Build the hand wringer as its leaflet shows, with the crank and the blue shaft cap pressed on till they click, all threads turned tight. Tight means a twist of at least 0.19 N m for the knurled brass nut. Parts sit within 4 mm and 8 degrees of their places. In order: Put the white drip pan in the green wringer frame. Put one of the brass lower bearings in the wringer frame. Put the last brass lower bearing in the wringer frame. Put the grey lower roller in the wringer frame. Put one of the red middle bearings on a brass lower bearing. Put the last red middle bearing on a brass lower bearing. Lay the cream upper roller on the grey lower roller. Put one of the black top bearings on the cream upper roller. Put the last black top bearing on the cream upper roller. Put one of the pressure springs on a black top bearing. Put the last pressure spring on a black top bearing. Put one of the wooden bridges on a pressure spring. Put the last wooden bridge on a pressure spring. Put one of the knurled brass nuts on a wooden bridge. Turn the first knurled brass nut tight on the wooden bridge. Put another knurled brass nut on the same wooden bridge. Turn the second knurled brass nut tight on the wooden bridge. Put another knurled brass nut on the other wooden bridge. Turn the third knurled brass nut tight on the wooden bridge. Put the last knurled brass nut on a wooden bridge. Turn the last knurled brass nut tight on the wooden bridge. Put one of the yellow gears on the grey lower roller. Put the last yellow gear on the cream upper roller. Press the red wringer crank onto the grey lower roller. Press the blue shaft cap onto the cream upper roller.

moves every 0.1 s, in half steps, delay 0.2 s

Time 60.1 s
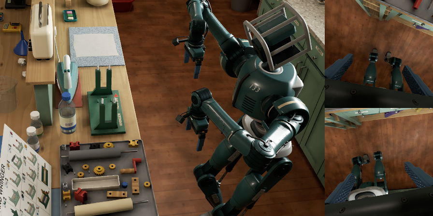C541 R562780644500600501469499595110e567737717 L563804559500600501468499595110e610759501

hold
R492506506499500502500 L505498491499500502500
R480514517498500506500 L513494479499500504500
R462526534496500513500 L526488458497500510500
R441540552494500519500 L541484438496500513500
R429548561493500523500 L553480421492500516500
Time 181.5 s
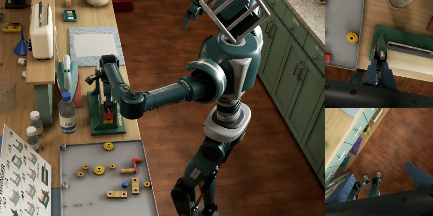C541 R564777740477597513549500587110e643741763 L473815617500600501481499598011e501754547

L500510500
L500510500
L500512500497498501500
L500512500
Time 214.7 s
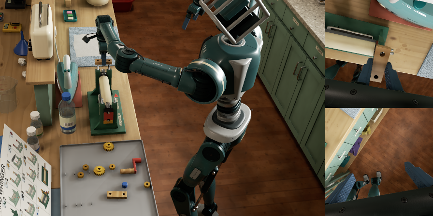C541 R564777740477597513549500587110e643742763 L461804679499600500480499598026e492749610

L500512500
L500512500
L500510500
L500510500
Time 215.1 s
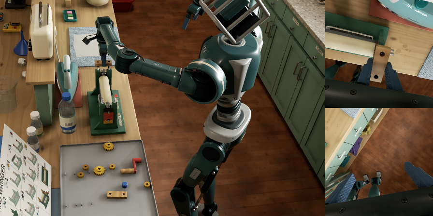C541 R564777740477597513549500587110e643742763 L461807679499600500480500598026e492751610

L500510500
L500510500
L502512501
L502512501
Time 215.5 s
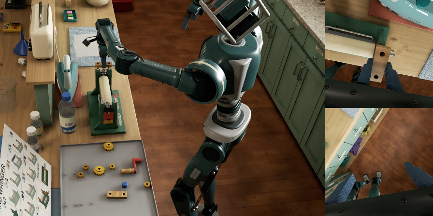C541 R564777740477597513549500587110e643742763 L461809679499600500480499598026e492752609

L500510500
L500510500
L500510500
L500510500
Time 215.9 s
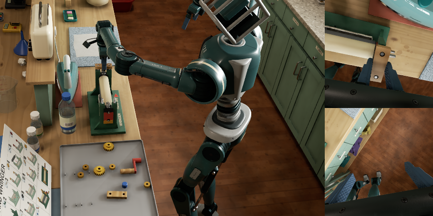C541 R564777740477597513549500587110e643742763 L461811679499600500480500598026e491753609

L500510500
L500512500
L500510500
L500510500
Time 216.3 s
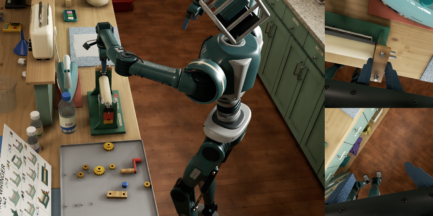C541 R564777740477597513549500587110e643742763 L461814679499600500480499598026e491754609

L500512500
L500500500500500500500
hold
hold
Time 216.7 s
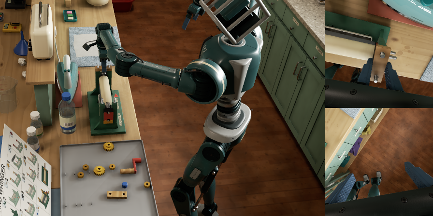C541 R564777740477597513549500587110e643742763 L461814679500600501480499598026e491754610

hold
hold
hold
L500500500499500502510
hold
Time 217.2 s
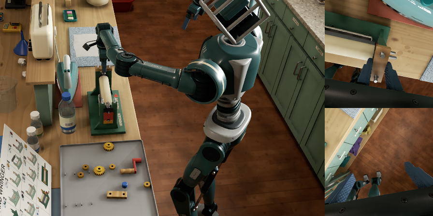C541 R564777740477597513549500587110e643742763 L461814679500600501480499598026e491754609

hold
L498500499
L498498499
L501488498
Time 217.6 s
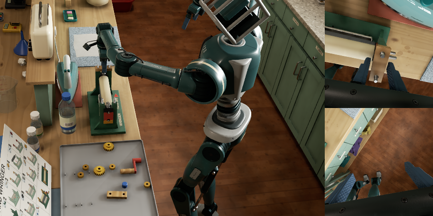C541 R564777740477597513549500587110e643742763 L461814679499600501480499598036e491754609

L501474498500500500507
L502454488
L505442474
L512444447500502500500
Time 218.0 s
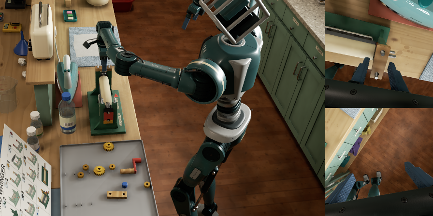C541 R564777740477597513549500587110e643742763 L461810678499600500480499598043e491753609

L517452419
L520462399500502500500
L521472389498504499500
L523482383
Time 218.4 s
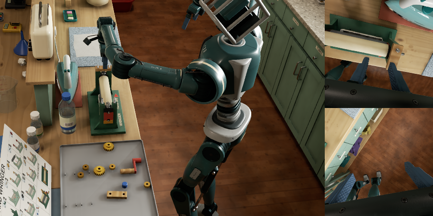C541 R564777740477597512549500587110e643742763 L464799665499600501481499598043e490747596

L523492383498504499500
L524498381
L524500381501502498500
L524502381501504498500
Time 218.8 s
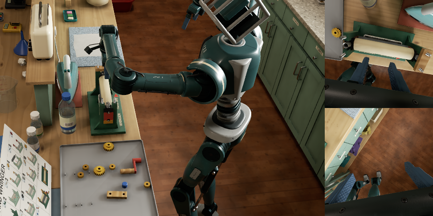C541 R564777740477597512549500587110e643742763 L469795640498600500484499599043e492746571

L523504383498504499500e553512400
L523512385e559516408
L522524387498502499500e566524413
L523540391499504497500e573526417
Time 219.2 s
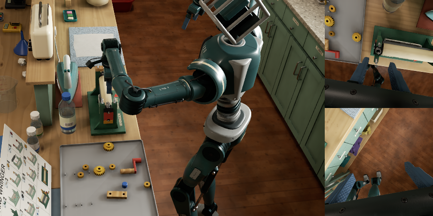C541 R564777740477597512549500587110e643742763 L474796615498600501486499599043e501749548

L522550393499504497500
L521554397498504499500
L520554399
L520554399500502500500
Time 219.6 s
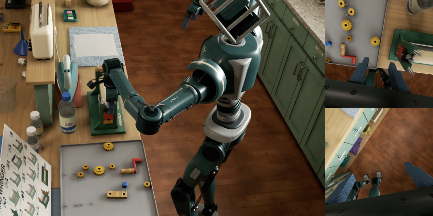C541 R564777740477597513549500587110e643741763 L478805591499600500488499599043e517755530

L521556397500504500500e588518458
L518556398e584516465
L518554398500502500500e579512474
L520554399498504499500e572508480
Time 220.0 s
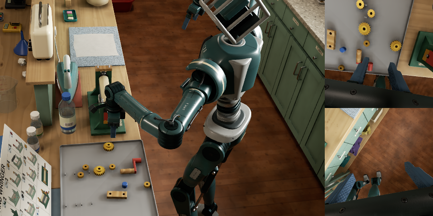C541 R564778740477597513549500587110e643742763 L483817569499600501491499600043e536759518

L520556399
L518556398500502500500
L518554398500502500500
L519552403500504500500e542502495
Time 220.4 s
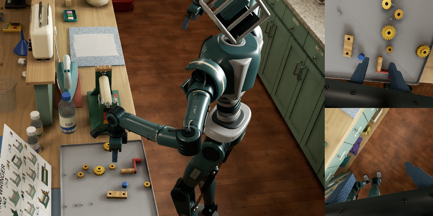C541 R564777740477597513549500587110e643741763 L487829547499600500493500600043e552761513

L518548411e530506498
L512536434e517508500
L508524458
L503512480
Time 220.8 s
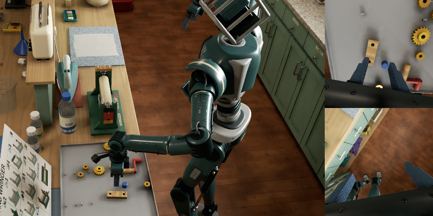C541 R564777740477597513549500587110e643742763 L491840526500600500495500600043e561761512

L500502494
hold
hold
L500508500
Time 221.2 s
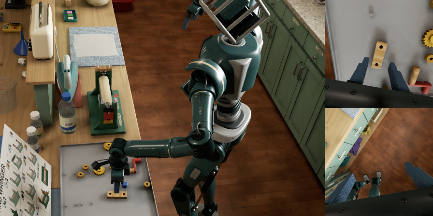C541 R564777740477597513549500587110e643741763 L492842522499600500495500600043e563761512

L500516500
L502528501501502498500
L502538501
L500544500
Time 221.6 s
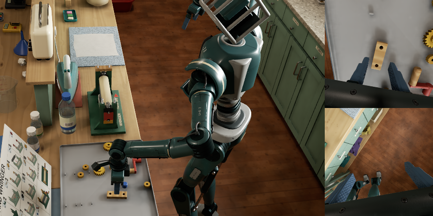C541 R564777740477597513549500587110e643741763 L492844522499600500495500600043e562761512

L500542500
L499534502e487506502
L499526502e491506501
L500516500e491504501
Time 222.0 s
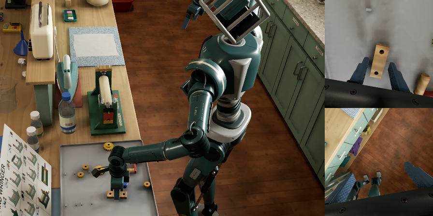C541 R564777740477597513549500587110e643741763 L492853522500600500496500600043e558762513

L500508500e496502501
Le496500501
hold
hold
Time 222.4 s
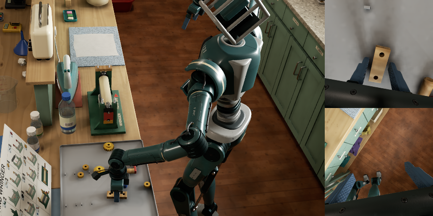C541 R564777740477597513549500587110e643742763 L492856522500600500496500600043e556763513

L500500500500500500475
hold
hold
hold
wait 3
